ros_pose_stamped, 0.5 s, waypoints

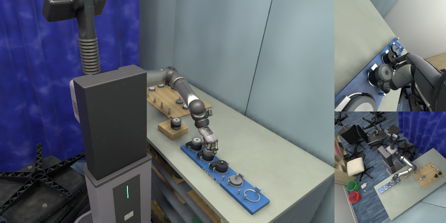R -285 -358 69, -1 -1 -100, -99 11 0, 31, tips 14 8 105, 13 66 105, 5 38 53, -8 36 47. Base. Camera -799 359 763, 64 -57 -51, -65 -76 4
pose: {position: {x: -0.2851, y: -0.3575, z: 0.0686}, orientation: {x: 0.667, y: -0.745, z: 0.001, w: 0.005}}
gripper: {position: 0.0309}
thumb: {thumb_x: 0.0136, thumb_y: 0.0082, thumb_z: 0.1046}
index: {index_x: 0.0130, index_y: 0.0660, index_z: 0.1054}
middle: {middle_x: 0.0053, middle_y: 0.0376, middle_z: 0.0526}
ring: {ring_x: -0.0084, ring_y: 0.0357, ring_z: 0.0466}
base: {forward: 0.0000, left: 0.0000, turn_left: 0.000}

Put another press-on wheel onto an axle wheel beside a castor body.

pose: {position: {x: -0.2692, y: -0.3839, z: 0.0985}, orientation: {x: 0.696, y: -0.718, z: 0.002, w: 0.003}}
gripper: {position: 0.0413}
thumb: {thumb_x: 0.0132, thumb_y: 0.0014, thumb_z: 0.1046}
index: {index_x: 0.0130, index_y: 0.0756, index_z: 0.1054}
middle: {middle_x: 0.0053, middle_y: 0.0371, middle_z: 0.0561}
ring: {ring_x: -0.0084, ring_y: 0.0347, ring_z: 0.0491}
